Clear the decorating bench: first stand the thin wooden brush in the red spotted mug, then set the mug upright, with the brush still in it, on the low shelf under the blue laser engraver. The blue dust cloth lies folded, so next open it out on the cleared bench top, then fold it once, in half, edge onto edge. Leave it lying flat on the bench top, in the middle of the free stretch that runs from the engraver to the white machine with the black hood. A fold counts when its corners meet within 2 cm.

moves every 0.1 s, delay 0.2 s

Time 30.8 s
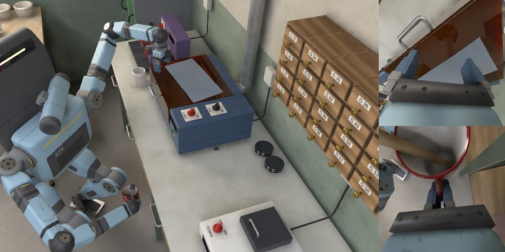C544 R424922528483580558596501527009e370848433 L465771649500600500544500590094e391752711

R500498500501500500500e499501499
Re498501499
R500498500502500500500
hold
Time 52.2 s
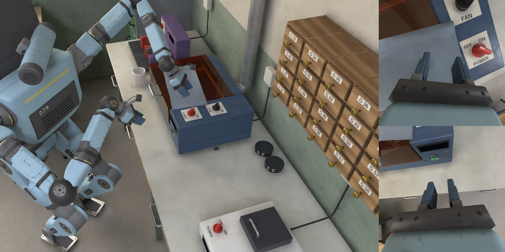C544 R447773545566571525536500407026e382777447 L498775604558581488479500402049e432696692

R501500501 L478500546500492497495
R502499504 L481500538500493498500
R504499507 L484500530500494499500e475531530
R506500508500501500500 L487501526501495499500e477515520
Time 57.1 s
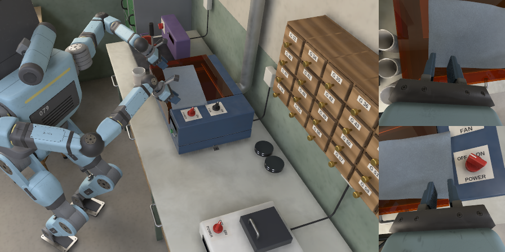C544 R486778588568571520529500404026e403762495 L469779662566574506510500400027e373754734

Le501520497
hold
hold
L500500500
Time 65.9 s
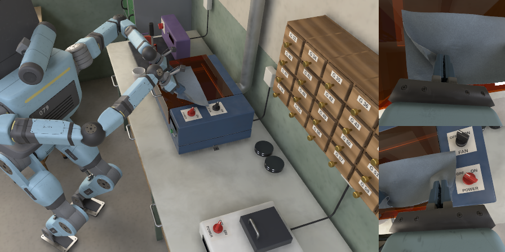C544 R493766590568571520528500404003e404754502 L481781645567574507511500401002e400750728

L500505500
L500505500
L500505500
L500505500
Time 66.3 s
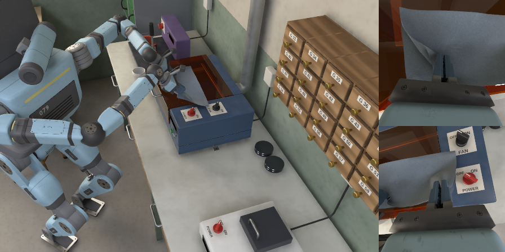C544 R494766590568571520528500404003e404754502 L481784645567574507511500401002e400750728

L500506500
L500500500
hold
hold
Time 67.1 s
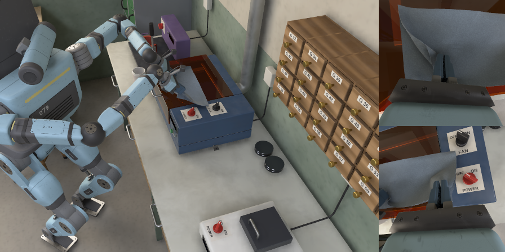C544 R493766590568571520528500404003e404754502 L481784645567574507511500401002e400749728

L500501500
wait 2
R501497499
R501494497
R501489495
R502485494
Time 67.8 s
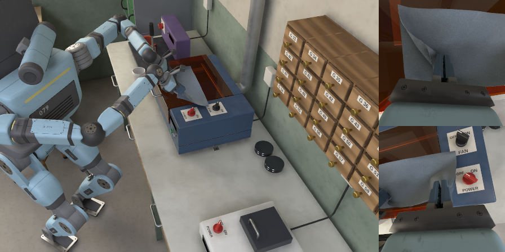C544 R494765590568571520528500404003e404753502 L481784645567574507511500401002e400749728

R503484493
R503484493
R502487495
R502492496
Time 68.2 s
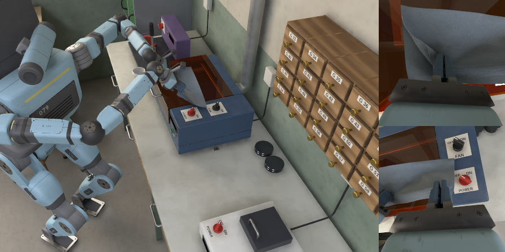C544 R494759587568571520528500404003e404749500 L481784645567574507511500401002e400749728

R501497497
hold
R500500500
hold
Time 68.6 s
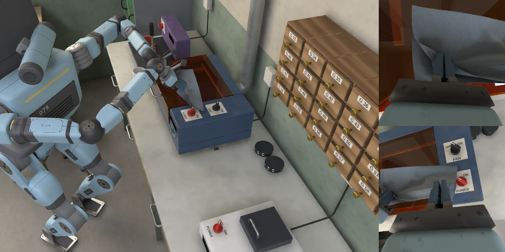C544 R495755586568571520528500404003e404748500 L481784645567574507511500401002e400749728

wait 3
L501497499
L502492498
L504485494
L506482490
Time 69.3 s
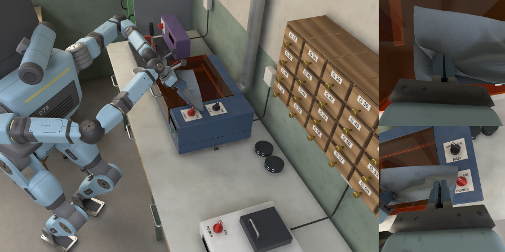C544 R495755586568571520528500404003e404748500 L481783645567574507511500401002e400749728

L509486484
L511494480
L511500479
L510504481
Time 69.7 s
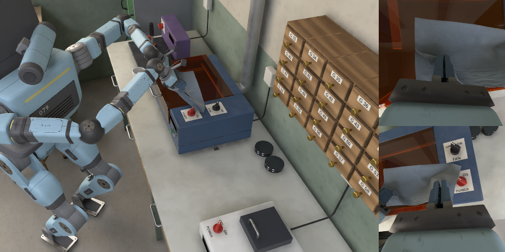C544 R495755586568571520528500404003e404748500 L485777638567574507511500401002e409746724

L506509490
L501512500
L499511504
L499507503
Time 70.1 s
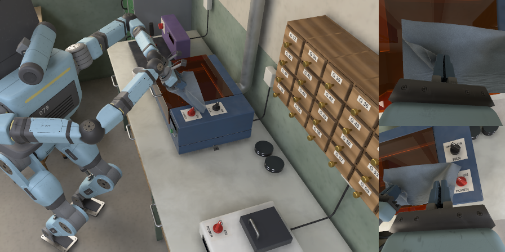C544 R495756586568571520528500404003e404748500 L488781634567574507511500401002e415744721

L499504501
hold
hold
hold
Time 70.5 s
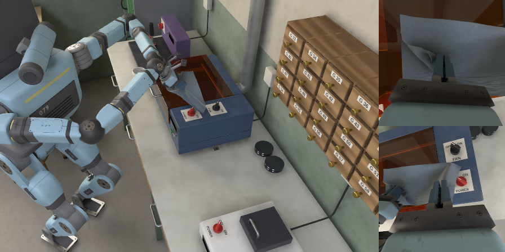C544 R495755586568571520528500404003e404748500 L488783634567574507511500401002e414745722

L500501501
L500503501
L500505501
L500505501
L500506501
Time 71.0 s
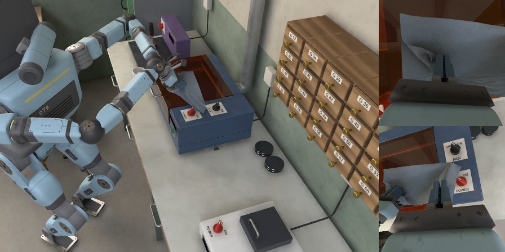C544 R495755586568571520528500404003e404748500 L487784635567574507511500401002e414745722

L500507501
L500500500500500500500
hold
hold
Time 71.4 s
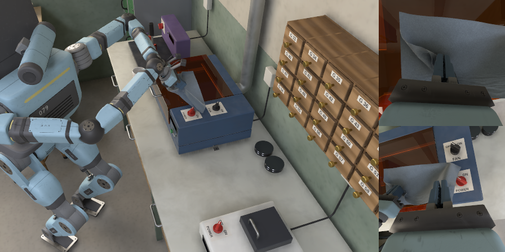C544 R495755586568571520528500404003e404748500 L487784635567574507511500401002e414745722

hold
hold
hold
L501502501
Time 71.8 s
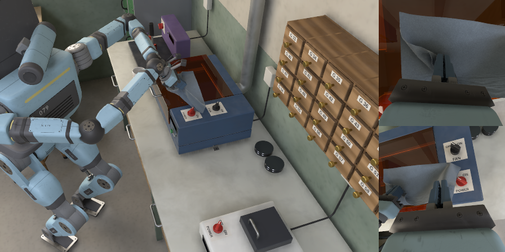C544 R495755586568571520528500404003e404748500 L487784635567574507511500401002e414745722

L500502501
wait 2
L501503500
L500504500501500501500
hold
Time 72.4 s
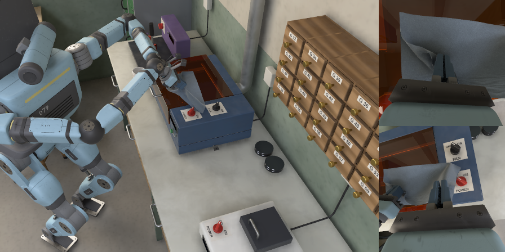C544 R495755586568571520528500404003e404748500 L487784635567574507511500401002e414745722

L501505501
hold
hold
R501498499
R502495498
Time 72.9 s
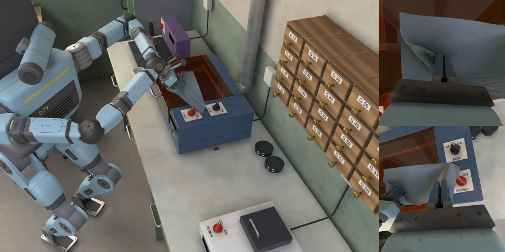C544 R495755586568571520528500404003e404748500 L487784635567574507510501401002e414745722

R502492496
R502489495
R502487494
R502487494
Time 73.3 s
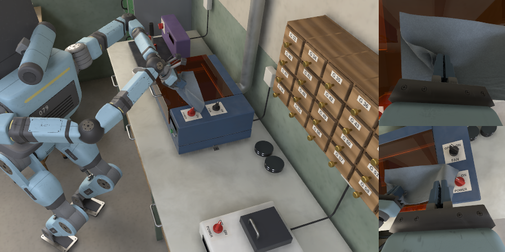C544 R495752584568571520528500404003e404746499 L487784635567574507510501401002e414745722

R502487494
R502487494
R502490495
R502494496
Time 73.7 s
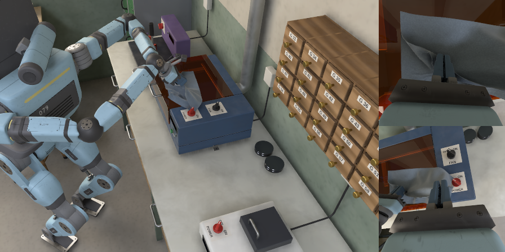C544 R495746581568571520528500404003e404743498 L487784635567574507510500401002e414745722

hold
R502500500
hold
R501501501
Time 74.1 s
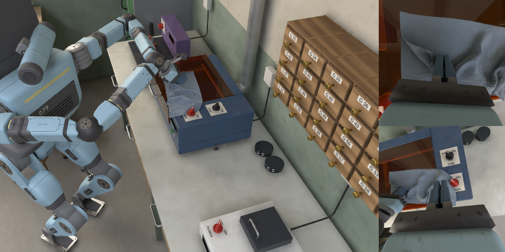C544 R496744580568571520528500404002e404742497 L487784635567574507510501401002e414745722

hold
hold
hold
R502502501
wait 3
